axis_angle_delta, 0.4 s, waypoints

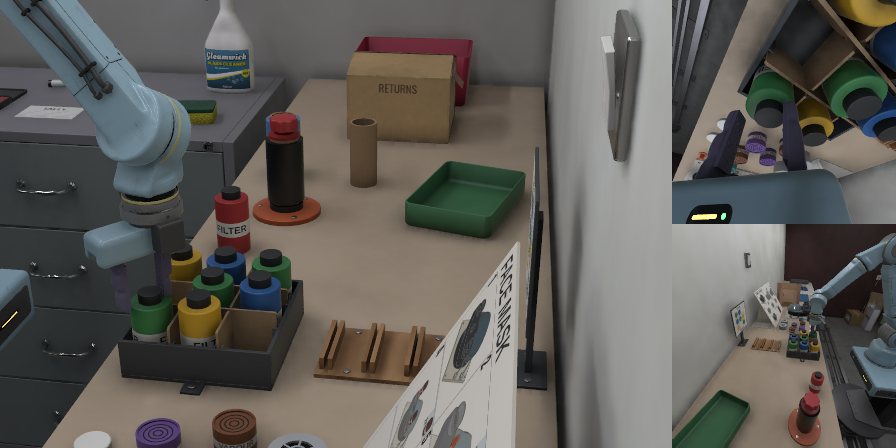R 480 -33 102, 0 0 -100, 65 76 0, 42. Camera 864 -1003 643, -16 90 -41, 99 17 -1

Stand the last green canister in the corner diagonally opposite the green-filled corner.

position: 0.1 0.2 2.2; rotation: 0.87 -0.41 -0.27 0.4
